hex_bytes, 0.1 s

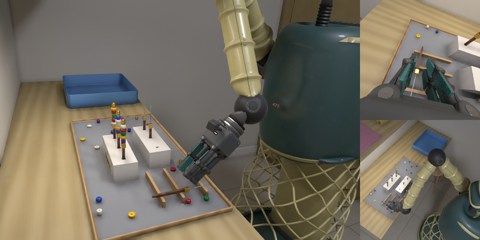R 53 412 655, -65 71 -28, -40 0 92, 24. Camera 499, 2 38 93, 100 -6 0

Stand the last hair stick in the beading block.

7ED802826800800800D45
